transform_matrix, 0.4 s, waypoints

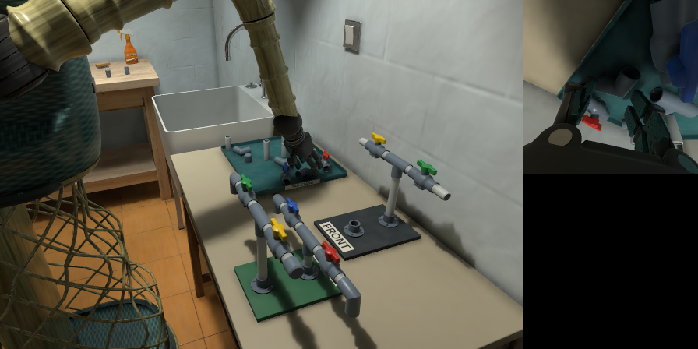R 829 12 46, 47 24 -85, -46 89 0, 62. Base. Camera 278 -1031 653, 30 82 -48, 94 -35 -2
matrix: -0.756 -0.457 0.469 0.829 -0.386 0.889 0.245 0.012 -0.529 0.004 -0.848 0.046; gripper: 0.062
base: 0.000 0.000 0.000

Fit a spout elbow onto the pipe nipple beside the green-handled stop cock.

matrix: -0.755 -0.456 0.471 0.829 -0.386 0.890 0.243 0.011 -0.530 0.002 -0.848 0.033
